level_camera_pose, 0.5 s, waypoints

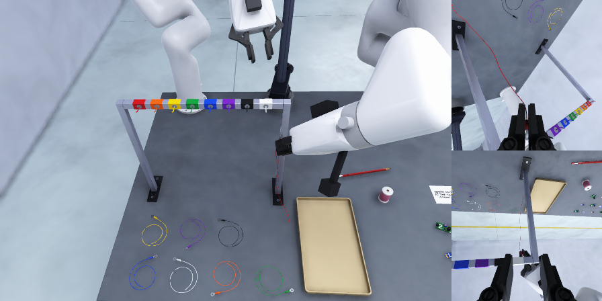R 55 419 689, 16 72 -67, 99 -9 14, 32. L 94 480 432, -62 69 38, -78 -49 -39, 3. Camera 796, -5 75 66, 100 6 0
R514605422516572433599491514032 L524620358438569538422451461003

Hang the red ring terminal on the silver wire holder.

R514605422516572433599491515032 L517601362441564549421468448000
